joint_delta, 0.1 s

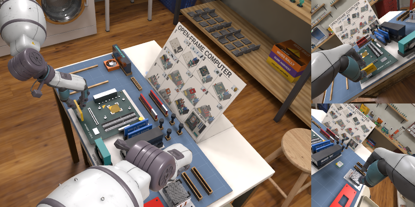R joints 134 70 -124 100 -95 38 -166, 751 -429 183, 0 0 -100, 95 32 0, 10, tips 21 36 154, 24 79 154, 9 54 93. L joints 112 33 -110 128 36 -83 107, 583 0 99, 3 -1 -100, -100 -3 -3, 1, tips 20 -45 152, 32 -68 155, 5 -66 154. Torso joints 469. Camera 501 -738 926, 33 58 -75, 91 -41 8

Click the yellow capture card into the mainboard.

R500500500500500500500499t500500500i500499500m500500499 L498501499499498501500499t503467485i497520491m502518490
